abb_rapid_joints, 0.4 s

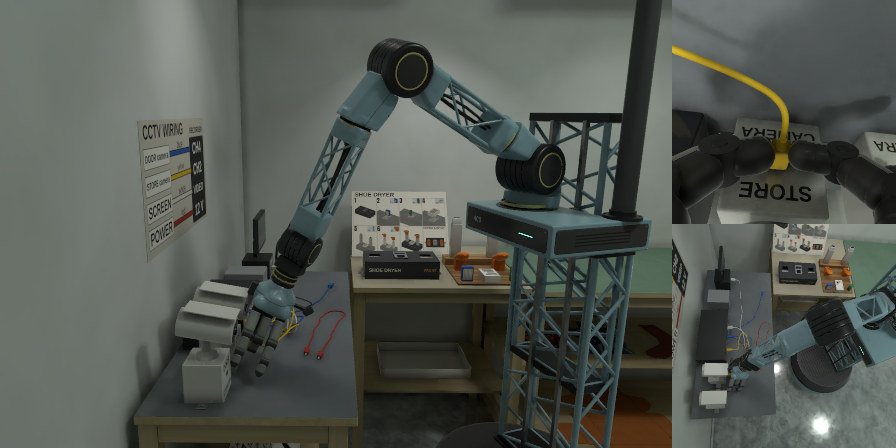R joints -12 57 -15 104 -43 -6 -28, 820 -20 52, 43 -9 -90, 22 98 0, 8, tips 0 -19 158, 30 94 176, 0 13 160, -30 94 177. Torso joints 608. Camera 1002 1164 611, -31 -93 -21, -95 32 1
MoveAbsJ [-11.9,56.7,-14.7,103.5,-42.7,-6.1,-27.6], vmax, fine, tool0;
g_MoveTo 8.3;
Set_thumb [0.0,-18.6,157.7];
Set_index [30.3,94.4,176.0];
Set_middle [0.0,13.0,159.8];
Set_ring [-30.3,94.0,176.8];
Set_torso [607.9];

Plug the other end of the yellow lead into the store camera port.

MoveAbsJ [-9.8,57.1,-12.8,101.6,-44.3,-5.3,-28.1], vmax, fine, tool0;
g_MoveTo 0.0;
Set_thumb [0.0,-3.7,148.9];
Set_index [30.3,94.5,175.9];
Set_middle [0.0,-10.9,144.9];
Set_ring [-30.3,94.2,176.7];
